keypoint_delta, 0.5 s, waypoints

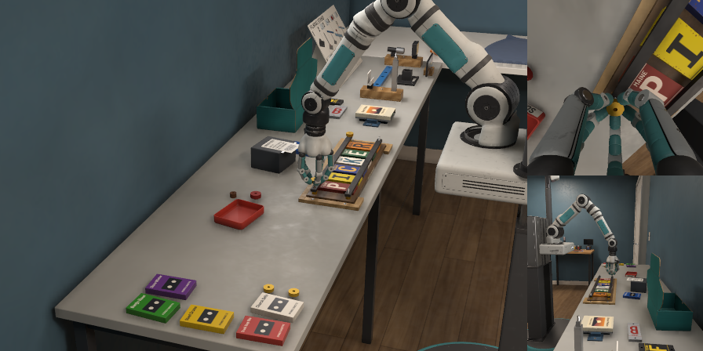R 146 1010 2168, 0 100 0, 72 0 -69, 20, tips 0 -18 146, 18 -5 147, 10 14 147, -11 15 147, -17 -5 146. Base. Camera 1078, 0 42 91, 100 1 0

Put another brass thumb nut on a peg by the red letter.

R500507500512500489490501510t500511494i483510489m490484489r512485489l516506491
